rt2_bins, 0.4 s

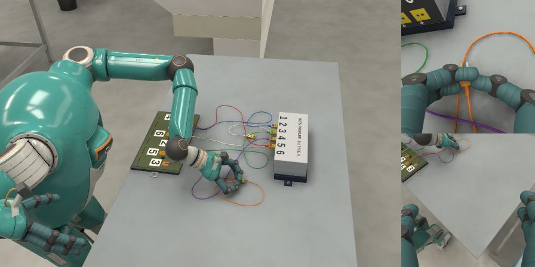R 187 -404 267, 63 43 -64, 54 -84 -3, 126, tips 0 -75 146, 12 74 147, -12 74 147. L 579 -55 12, 78 2 -62, -18 -95 -26, 1, tips 0 12 129, 12 3 127, -12 -15 132. Base. Camera 508 -937 923, -4 78 -63, 100 1 -5

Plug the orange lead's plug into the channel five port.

0 128 128 128 128 128 128 0 128 128 128 128 128 128 128 128 128 128 128 151 128 128 128 255 128 133 133 128 124 132 128 123 132 128 128 128
